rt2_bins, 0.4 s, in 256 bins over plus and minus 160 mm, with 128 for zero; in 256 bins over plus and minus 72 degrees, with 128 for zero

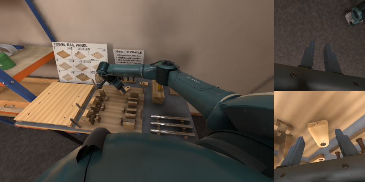R 557 -73 61, 15 -32 -94, 91 41 0, 63. L 288 418 166, -1 1 -100, -71 -70 0, 20. Base. Head -20 48. Camera 104 -27 527, 63 -23 -74, -34 -94 0

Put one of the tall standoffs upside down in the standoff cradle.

0 128 128 120 128 128 128 109 128 128 128 128 128 128 210 128 128 128 128 128
